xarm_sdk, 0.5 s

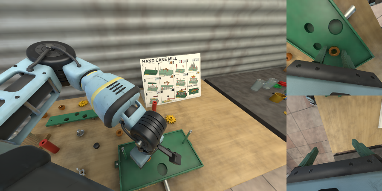R 490 -349 308, -1 -1 -100, 86 51 -1, 110. L 332 48 47, 1 0 -100, -90 44 -1, 46. Base. Head 17 41. Camera 209 25 475, 72 22 -66, 29 -96 0
right.set_servo_cartesian([490.5, -348.8, 308.0, -179.3, 0.0, 120.6])
right.set_gripper_position(850)
left.set_servo_cartesian([332.1, 47.7, 47.5, -179.7, 0.1, -116.4])
left.set_gripper_position(359)
base.move(0.0, 0.0, 0.0)
head.move(17.1, 41.2)

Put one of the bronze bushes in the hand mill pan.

left.set_servo_cartesian([341.7, 60.6, 87.4, -179.6, 0.3, -114.9])
left.set_gripper_position(387)
base.move(0.0, -0.1, 0.0)
